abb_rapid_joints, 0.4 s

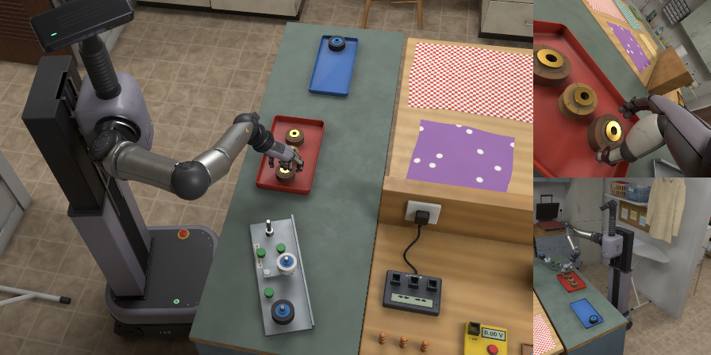R joints 112 38 61 116 -120 -69 97, 507 -65 948, 0 0 -100, 98 -18 0, 63, tips 12 1 105, 20 77 105, 5 77 105, -9 34 55. Torso joints 776. Base. Camera 563 -1171 2381, -6 60 -80, 100 1 -7
MoveAbsJ [112.0,37.6,60.6,115.5,-120.4,-68.7,97.1], vmax, fine, tool0;
g_MoveTo 63.2;
Set_thumb [12.2,1.4,104.7];
Set_index [19.7,77.2,105.5];
Set_middle [5.3,77.2,105.4];
Set_ring [-8.7,33.7,55.2];
Set_torso [776.4];
Set_base [0.0,0.0,0.0];

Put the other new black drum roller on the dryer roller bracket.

MoveAbsJ [111.5,23.8,65.9,98.6,-111.2,-67.7,89.0], vmax, fine, tool0;
g_MoveTo 68.7;
Set_thumb [12.2,-1.6,104.7];
Set_index [19.7,80.2,105.4];
Set_middle [5.2,80.2,105.4];
Set_ring [-8.8,33.7,55.3];
Set_base [-0.1,-0.1,0.0];
